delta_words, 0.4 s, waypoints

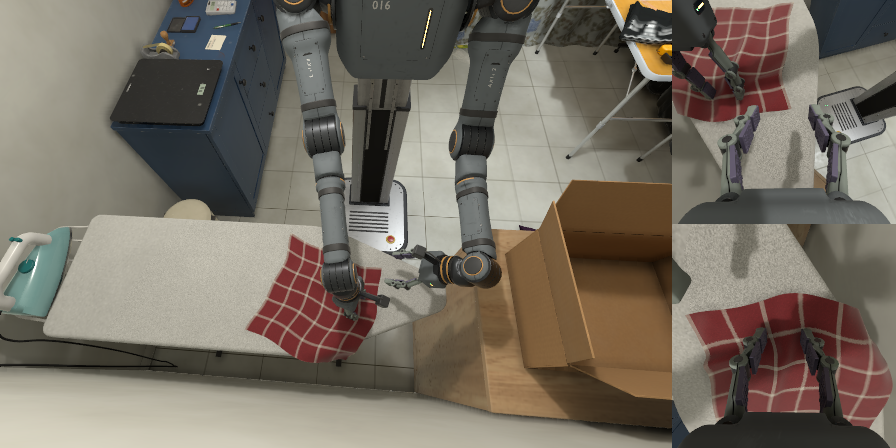R 29 864 170, 19 98 -8, -38 0 -93, 49. L 131 813 255, -68 69 24, 34 0 94, 66. Camera 1763, -3 90 43, 100 3 0

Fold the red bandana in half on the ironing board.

R left 2 up 21 away 3 tipaway 0 open 4 L near 1
